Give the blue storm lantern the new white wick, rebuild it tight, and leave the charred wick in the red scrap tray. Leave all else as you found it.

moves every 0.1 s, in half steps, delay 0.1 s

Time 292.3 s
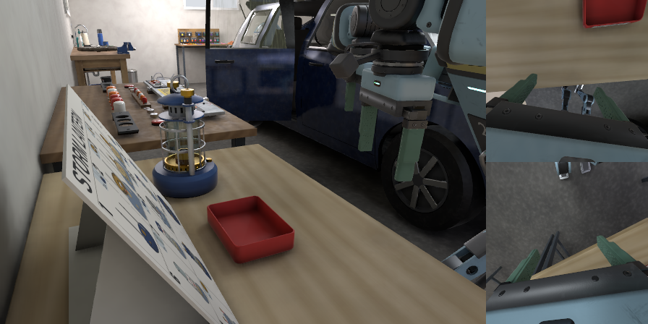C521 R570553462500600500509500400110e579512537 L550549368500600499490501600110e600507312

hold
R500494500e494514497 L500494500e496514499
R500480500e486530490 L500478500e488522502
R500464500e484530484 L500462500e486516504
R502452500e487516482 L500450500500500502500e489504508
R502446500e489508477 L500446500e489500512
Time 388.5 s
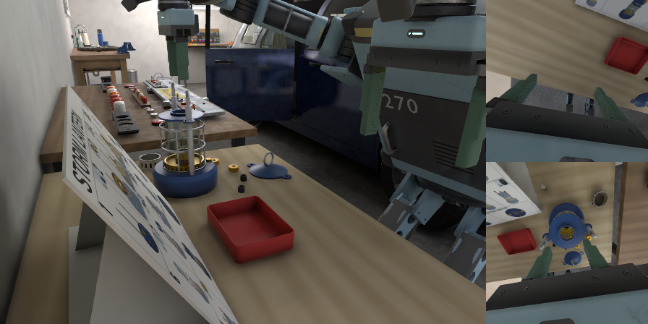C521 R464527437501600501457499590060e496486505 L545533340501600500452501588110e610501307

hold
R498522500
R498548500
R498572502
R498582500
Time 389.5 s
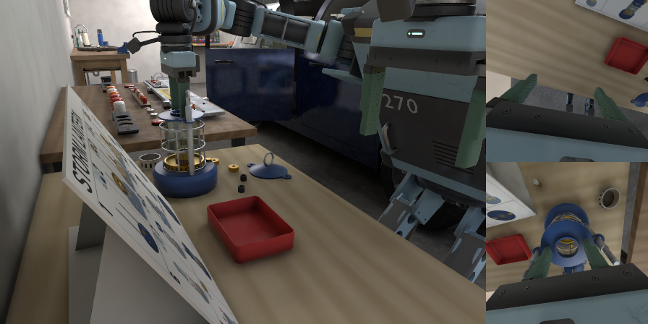C521 R464546437501600501457500590060e493494507 L545533339500600500452501588110e610501307

R500500500500498500460
R500500500500498500460
R500500500500500500460
R500500500500500500490
R500500500500500500490
R500500500500500500490
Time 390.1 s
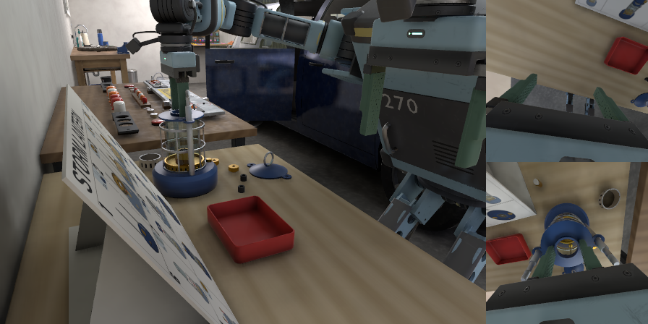C521 R464546437501600501456500590047e493495507 L545533339500600500452501588110e610501307

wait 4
R500496500
R502488500
R502462500
R500434500e510466497
R500412500
R504406499
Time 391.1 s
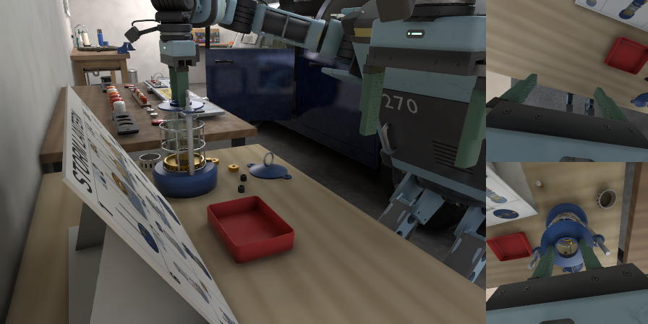C521 R464539437501600500456500590047e494491507 L545533340501600500452501588110e610501307

R522428495500498500500
R545458488500494500500
R574484480500490498500
R595494473500490498500
R607500469500490500500
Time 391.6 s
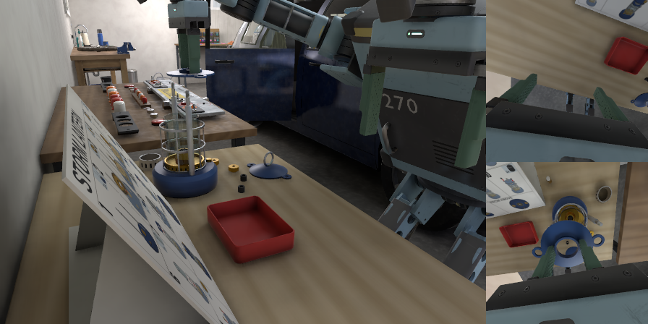C521 R473523435501600500453500588047e497484506 L545533340501600500452501588110e610501307

R607502469500490500500e507482493
R607508471500488498500e506482487
R605518471500488498500e503488481
R597536472500486498500e499498476
R587556476500486498500
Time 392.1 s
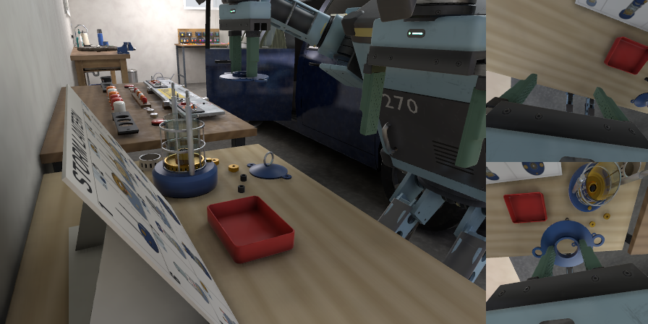C521 R501525427500600501444500583047e498480503 L545533340501600500452501588110e610501307

R568578480500486498500
R549594487500486500500
R529602492498486500500
R514606496498488498500e486546484
R504610499500488498500
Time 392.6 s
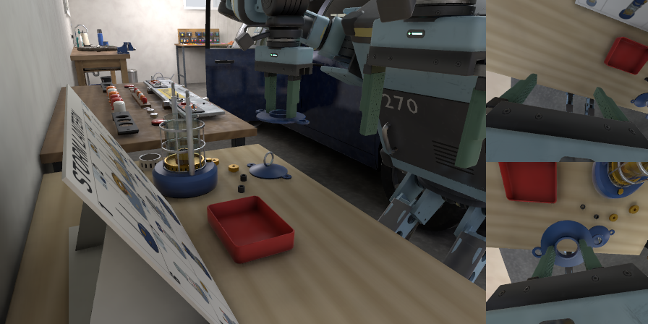C521 R518546423501600500434500575047e495487496 L545533339501600500452501588110e610501307

R500610500500488500500
R500610500500490502500
R500608500500490500500
R500596502500492500500e494548487
R498578502498494500500e497538490
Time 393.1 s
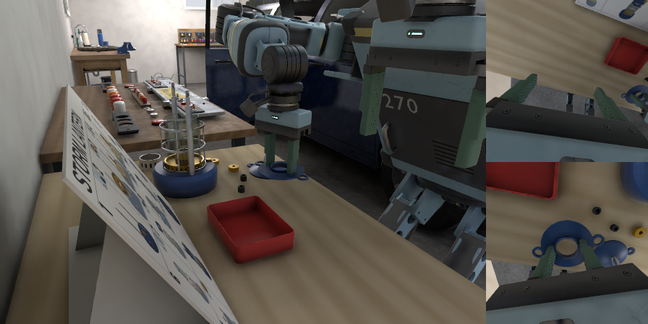C521 R518576422501600501427501568047e491502492 L545533339500600500452501588110e610501307

R498552500e499526492
R500532500500500500500
R500510498
hold
hold
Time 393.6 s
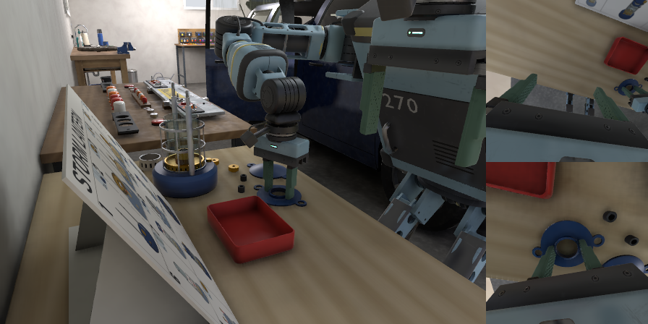C521 R518588423501600500425500566047e491508490 L545533340500600500452501588110e610501307

hold
R500502500500500500513
hold
R502500500
R502496502
R500484500
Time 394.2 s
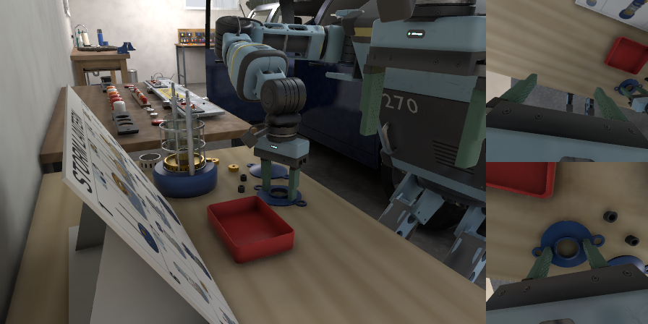C521 R518588423501600500425500566060e491508490 L545533339501600500452501588110e610501307

R498466500500500500534
R500436500500496500500
R500410500500492498500
R500394500500490498500e508444517
R500392500500490500500e512438512
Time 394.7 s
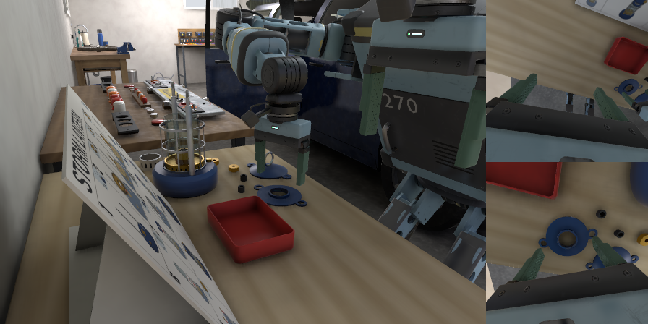C521 R518575423501600500423501564094e491502492 L545533339500600500452501588110e610501307

R502392500500490500500
R500392500500492500500
R492394501500490500500
R480394505500488500500
R463402511502488500500
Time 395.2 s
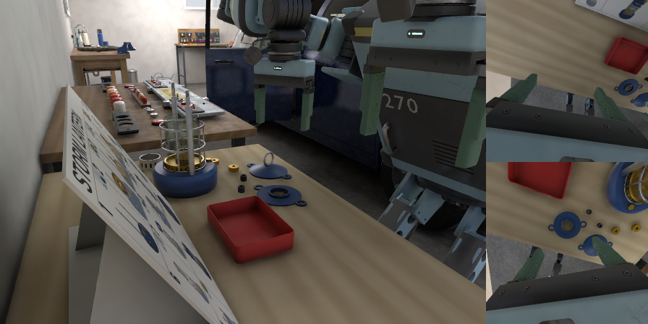C521 R518546423501600500417501556094e495487496 L545533339501600500452501588110e610501307

R446414516502488500500e512472525
R424434521500488500500e508484527
R409452525500488500500e502500528
R401472528500488500500e497512523
R397488529500488500500e497514519
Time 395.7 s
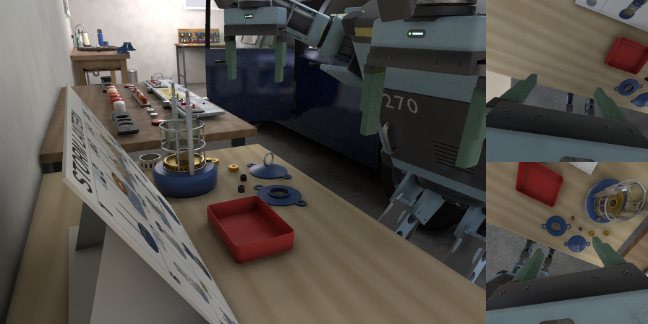C521 R501525427501600500411501546094e497482503 L545533340500600500452501588110e610501307

R395498529500490500500e496514513
R395500529500490502500
R399502528500490502500
R409504525502492502500
R434512517500492502500
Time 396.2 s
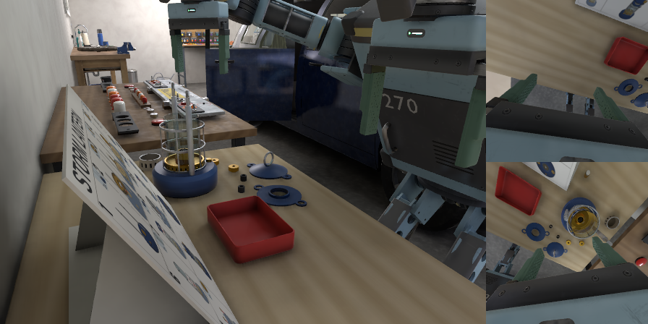C521 R474524435502600500407502537094e496486506 L545533340500600500452501588110e610501307

R463520509500494502500
R484516504
hold
hold
hold
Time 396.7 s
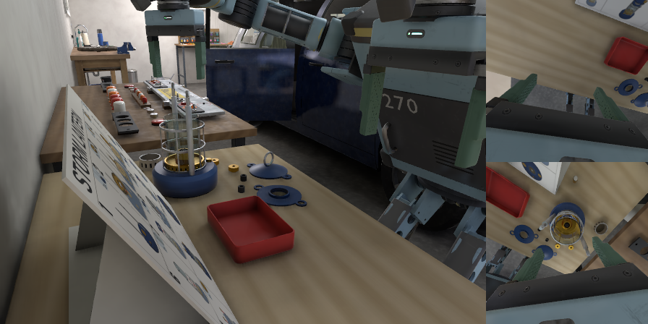C521 R464527437501600500406501534094e495489505 L545533340500600500452501588110e610501307

hold
R500516500
R500536498
R500564500
R498582500
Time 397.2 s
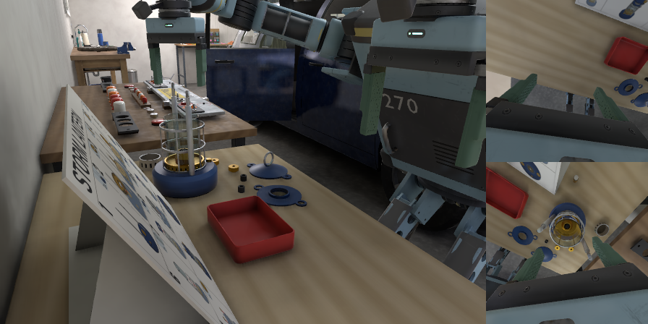C521 R464532437501600500406501534094e494490506 L545533340500600500452501588110e610501307

R498582500e493532509
R500568500e495524505
R502548500e496516503
R502532500
R500514500
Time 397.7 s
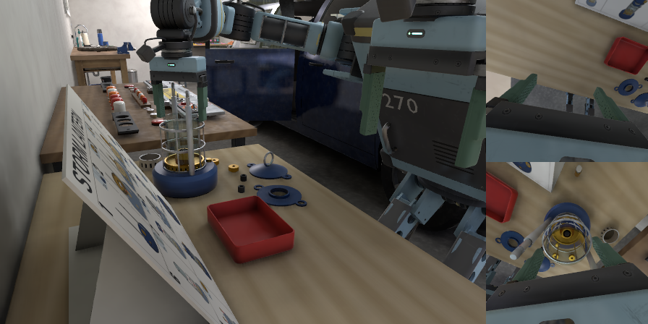C521 R464550437501600500406501534094e493498508 L545533340501600500452501588110e610501307

hold
hold
R500500500500500500497
hold
R500500500500500500497
